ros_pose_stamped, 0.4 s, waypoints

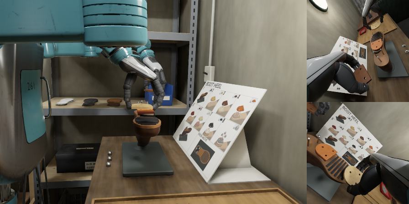R 430 -81 210, -1 0 -100, 100 -9 -1, 54, tips 15 11 124, 21 80 125, 4 80 125. L 529 196 227, 0 0 -100, -45 89 0, 53, tips 15 -10 124, 24 -78 125, 7 -78 125. Base. Camera 308 -702 314, 24 96 -15, 97 -24 2
right_pose: {position: {x: 0.4297, y: -0.0810, z: 0.2096}, orientation: {x: -0.738, y: -0.674, z: 0.004, w: 0.001}}
right_gripper: {position: 0.0545}
right_thumb: {thumb_x: 0.0152, thumb_y: 0.0108, thumb_z: 0.1241}
right_index: {index_x: 0.0207, index_y: 0.0802, index_z: 0.1254}
right_middle: {middle_x: 0.0038, middle_y: 0.0803, middle_z: 0.1252}
left_pose: {position: {x: 0.5289, y: 0.1956, z: 0.2270}, orientation: {x: -0.234, y: 0.972, z: 0.001, w: 0.000}}
left_gripper: {position: 0.0531}
left_thumb: {thumb_x: 0.0153, thumb_y: -0.0098, thumb_z: 0.1242}
left_index: {index_x: 0.0235, index_y: -0.0779, index_z: 0.1252}
left_middle: {middle_x: 0.0065, middle_y: -0.0780, middle_z: 0.1254}
base: {forward: 0.0000, left: 0.0000, turn_left: 0.000}

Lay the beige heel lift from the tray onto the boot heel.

right_pose: {position: {x: 0.4612, y: 0.0718, z: 0.2177}, orientation: {x: -0.741, y: -0.671, z: 0.000, w: -0.001}}
right_gripper: {position: 0.0400}
right_thumb: {thumb_x: 0.0153, thumb_y: 0.0220, thumb_z: 0.1232}
right_index: {index_x: 0.0213, index_y: 0.0730, index_z: 0.1241}
right_middle: {middle_x: 0.0040, middle_y: 0.0750, middle_z: 0.1243}
left_pose: {position: {x: 0.5287, y: 0.1956, z: 0.2271}, orientation: {x: -0.234, y: 0.972, z: 0.000, w: 0.000}}
left_gripper: {position: 0.0381}
left_thumb: {thumb_x: 0.0155, thumb_y: -0.0209, thumb_z: 0.1234}
left_index: {index_x: 0.0229, index_y: -0.0724, index_z: 0.1244}
left_middle: {middle_x: 0.0064, middle_y: -0.0729, middle_z: 0.1244}
